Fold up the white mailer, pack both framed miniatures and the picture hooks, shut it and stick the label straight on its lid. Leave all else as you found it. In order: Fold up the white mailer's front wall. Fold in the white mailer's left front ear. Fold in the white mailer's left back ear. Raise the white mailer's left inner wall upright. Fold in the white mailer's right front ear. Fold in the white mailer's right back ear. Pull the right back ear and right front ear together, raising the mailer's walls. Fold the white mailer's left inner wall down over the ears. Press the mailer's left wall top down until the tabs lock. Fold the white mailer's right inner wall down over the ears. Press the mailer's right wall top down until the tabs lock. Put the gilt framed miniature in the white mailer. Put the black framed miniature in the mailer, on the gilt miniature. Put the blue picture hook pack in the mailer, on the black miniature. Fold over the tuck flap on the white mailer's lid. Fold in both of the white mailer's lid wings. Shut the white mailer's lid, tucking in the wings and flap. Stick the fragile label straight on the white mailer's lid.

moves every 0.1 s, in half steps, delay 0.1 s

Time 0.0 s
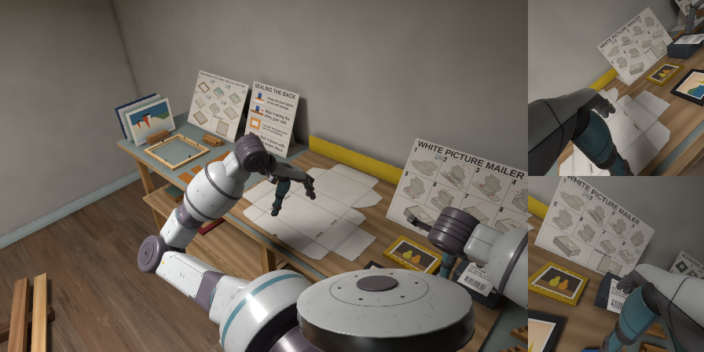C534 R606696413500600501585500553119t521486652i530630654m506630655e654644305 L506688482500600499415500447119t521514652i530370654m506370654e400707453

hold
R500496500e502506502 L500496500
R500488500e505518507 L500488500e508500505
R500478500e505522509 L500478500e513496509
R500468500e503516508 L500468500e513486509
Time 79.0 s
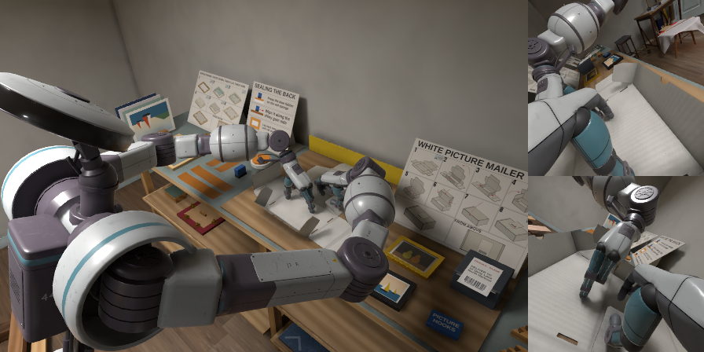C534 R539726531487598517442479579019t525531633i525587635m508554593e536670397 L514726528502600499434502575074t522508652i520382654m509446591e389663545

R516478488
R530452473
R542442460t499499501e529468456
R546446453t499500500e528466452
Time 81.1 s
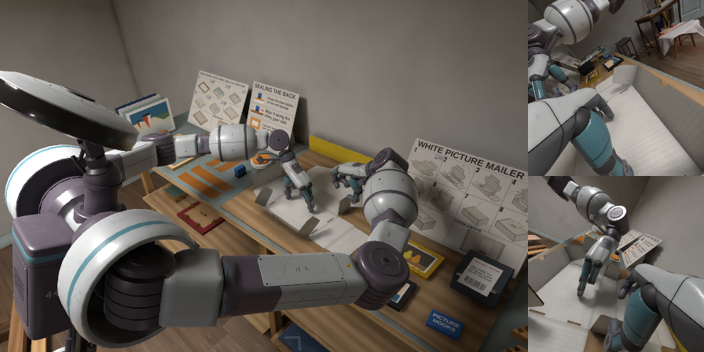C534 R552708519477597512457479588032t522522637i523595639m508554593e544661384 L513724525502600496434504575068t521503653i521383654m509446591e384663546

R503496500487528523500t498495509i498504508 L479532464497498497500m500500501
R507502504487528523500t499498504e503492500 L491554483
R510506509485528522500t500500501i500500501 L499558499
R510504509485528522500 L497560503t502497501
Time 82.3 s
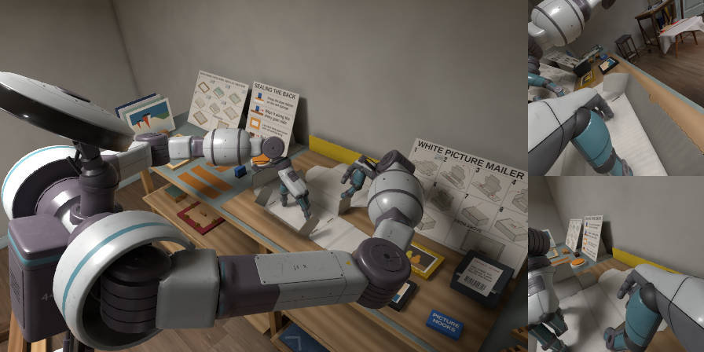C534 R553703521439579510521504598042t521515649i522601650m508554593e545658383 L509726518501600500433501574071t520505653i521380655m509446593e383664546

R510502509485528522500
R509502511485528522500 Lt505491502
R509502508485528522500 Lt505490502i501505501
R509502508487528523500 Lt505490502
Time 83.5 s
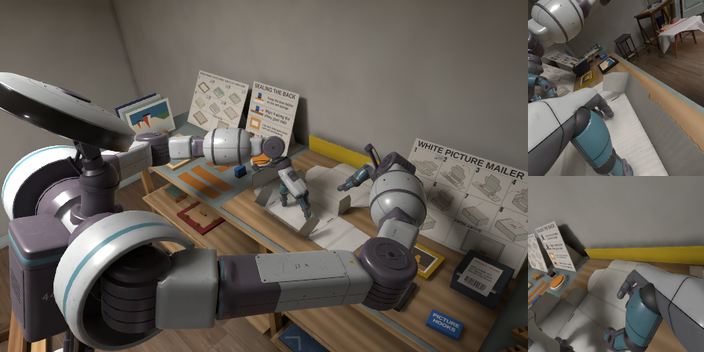C534 R555702523425563522548529583042t521515649i522601650m508554593e546655380 L509725518499600502433498574061t525495654i522382655m509446593e384663546

Lt497507499
Lt495510498i500502500
R500504500 L499516501t495510498i500500499
R501502499499502501500 L494536500493500496500t498504499i501499500
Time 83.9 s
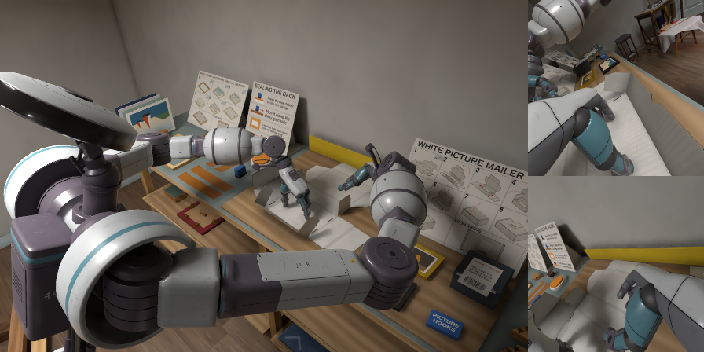C534 R555701523426563522548528583042t521515649i522601650m508554593e546655380 L510726518501600500433501574064t523500654i521387655m509446593e383664546

R500500497496504504500 L490556496490500493500
R501502499492512512500 L487562499i500497499
R506506505488522519500 Li499497499
R509510511485528522500 Lt505496501i500497499
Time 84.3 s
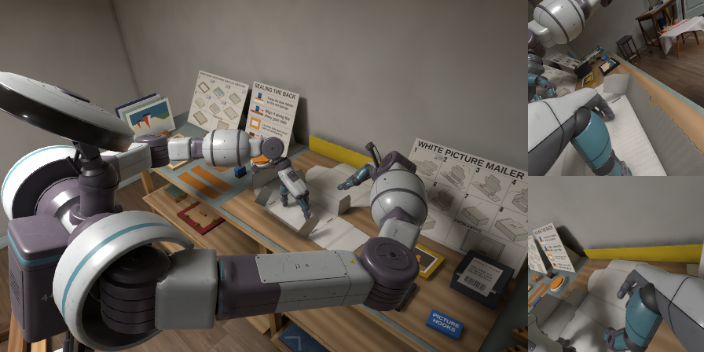C534 R554699521424560525552534579042t521515649i522601650m508554593e547654378 L509726517503600500433502574070t517505652i521384655m509446593e382665545

R509510511485528522500 Lt506496502i500497500
R509510508485528522500 Lt507496502
R509512505485528522500
R507524507485526522500e503492494 Lt508497501i500498500
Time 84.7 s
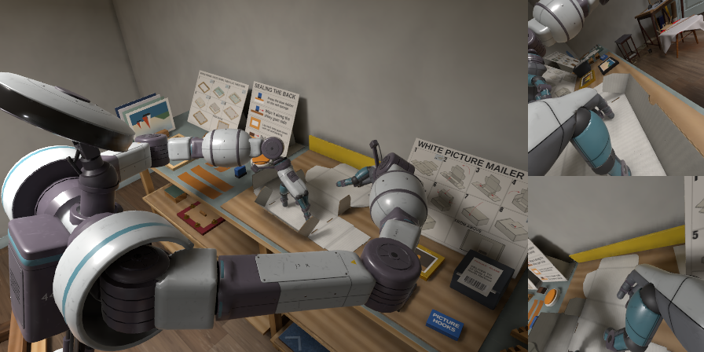C534 R555699523421550535559550563042t521515649i522601650m508554593e547652377 L509726517502600500433501574069t517503653i521382655m509446593e382664546

R505540507488522519500e501500499 Lt509497501
R502560507492514512500e497516500
R497574500e494528497 Lt510497502
R485554489
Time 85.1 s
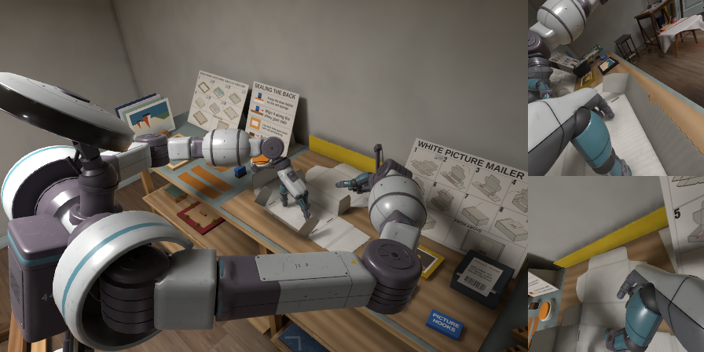C534 R555708523421544542561561551042t521515649i522601650m508554593e547655376 L509726517502600501433501574068t518502653i522382655m509446593e382664546

R474518481 Lt510497502
R471492479504502498500 Lt511497501
R471480479510504498500 Li499498499
R472476480514506497500
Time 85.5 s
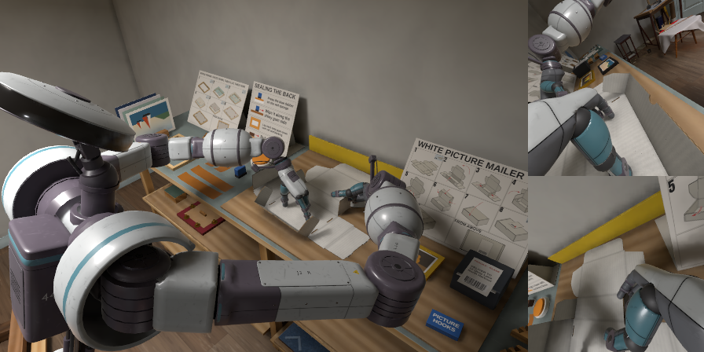C534 R549710518422544544562559552042t521515649i522601650m508554592e548655367 L509726517502600501433501575069t519503654i522382655m509446593e383664546

R469480477514506499500 Lt512496500
R466484475514508502500m500500501e503494438
R464490475516508504500e502496439 Li499499500
R462496473514508505500i498497499 L494560503487498493500t512496501i498499500
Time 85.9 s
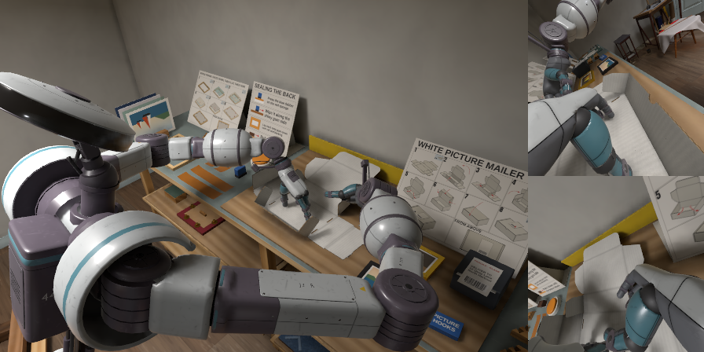C534 R542704512425539553566552555043t521515649i523603650m508554593e549654354 L509726517502600501434501575069t520503653i522381654m509446593e383664546

R462504470514508505500 Lt512496501
R460512469514508508500i497496499 Li498500500
R459518471514508508500 Lt513495501
R462526473513508507500m500500499 Lt513495502
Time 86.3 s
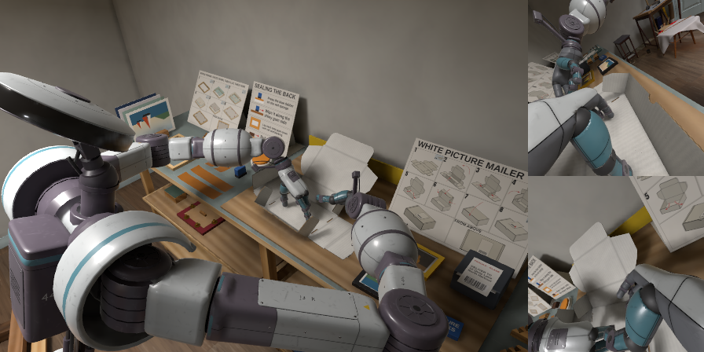C534 R534702506427531561568546557042t521515649i523601649m509554594e548656342 L509726517502600501434501575070t520503652i521380654m509446593e383664546

R469534477512508508500i496499500
R480542487i496501500 Li500501500
R493548496i496503500m500501500e496512496 Lt514494502
R502542504496500504500i495507500e499508504 L493560505
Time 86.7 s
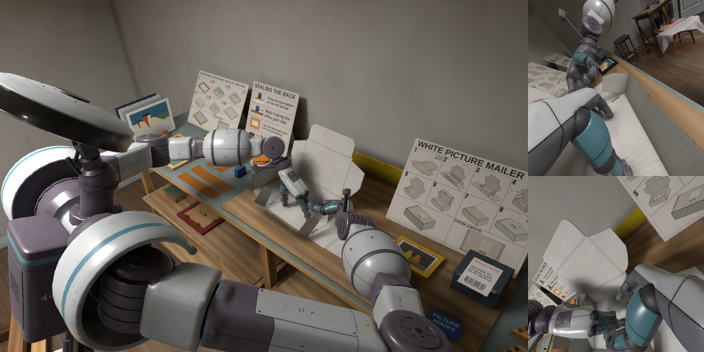C534 R528705500430525567570542558038t521515649i523593650m509554592e546658337 L509726517502600501434501575070t520503653i520381654m509446593e383664545

Ri495512500 Li501501501
Ri494517500 Lt515494501
Ri494520500 Lt516494501i502502501
R505526513t499500500i494523499m500499500
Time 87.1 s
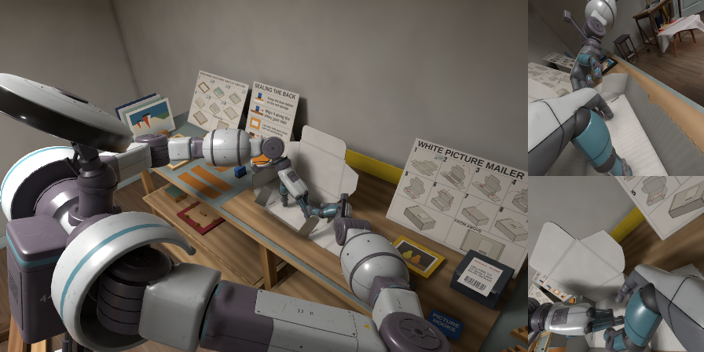C534 R527706500430525567571540558036t521515649i523588649m509555593e546657337 L509726517502600501434501575069t519503653i520381655m509446593e383665545

R502518510490496507500i494525499
R503508508485494508500i494526498 Lt517494501
R515502519482494508500i494525498 Lt517493501i502502500
R530500530482492505500i494521497 Li502503500
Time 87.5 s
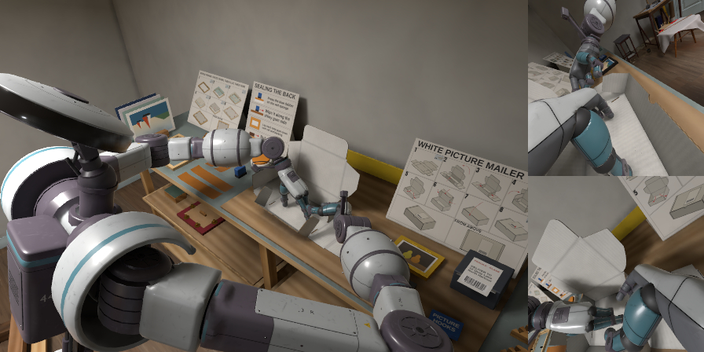C534 R527705500429529564570543558042t520515649i521600650m509554593e547655338 L509726517502600501434501575069t520503653i521381655m509446593e383664546

R541502538482492505500 Lt517493501
R546508542479492505500m499501501 Li502504501
R549502547483492504500t501500500i498498500m500501501e508492559
R549498545484492499500i501487502 Li501504501
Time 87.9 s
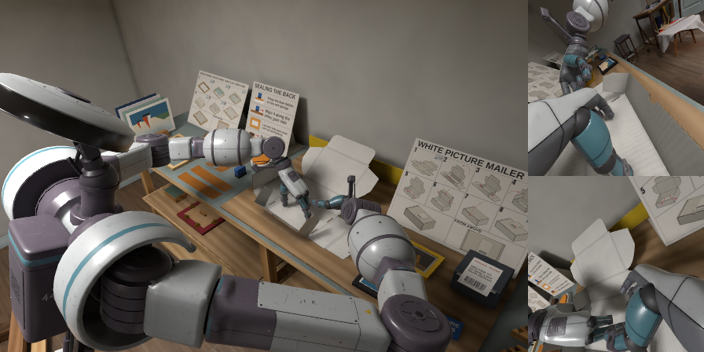C534 R534703506426536557566550556051t520515649i519618648m508554593e549653348 L510726518502600501434501575070t522503653i523380654m509446593e383664546

R546508542486492498500i502485502 Li500505501
R546510542487494499500i501489501
R546514542490496499500t502500500i501495500 Li500505501
R543512539493498499500t503499500 Li499506501
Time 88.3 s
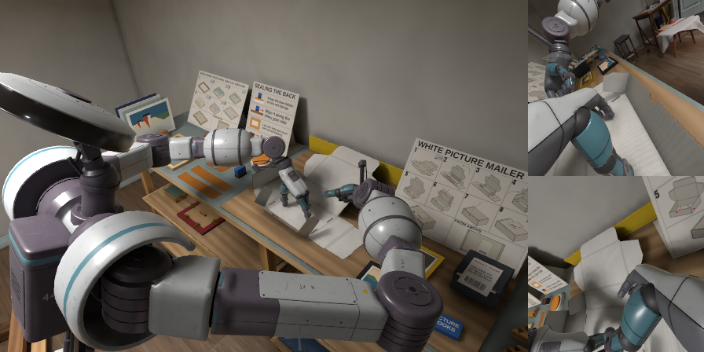C534 R543704513423541549564555554043t521515649i521603650m509555593e549654360 L510726518502600501434501575070t522503653i522380654m509446593e383664546

R528510529t501500500
Rt498500500 Lt514492502
Lt514491502
Li499506501
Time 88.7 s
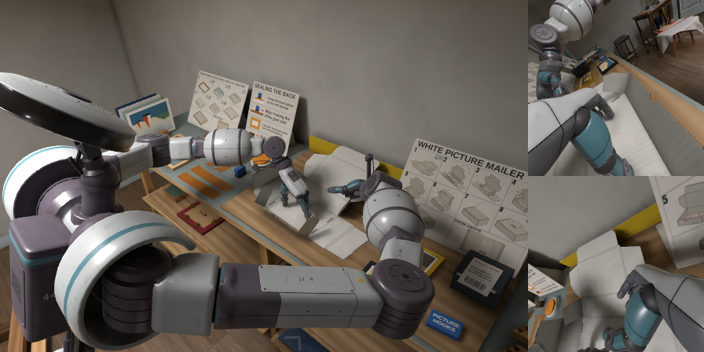C534 R547704517423542548564555554043t522515649i522602649m509555593e549654364 L510726518502600501434501576070t522503653i522381654m509446593e383664546

R503508506
hold
Li500506501
R503510508 Lt514490501
Li500507501
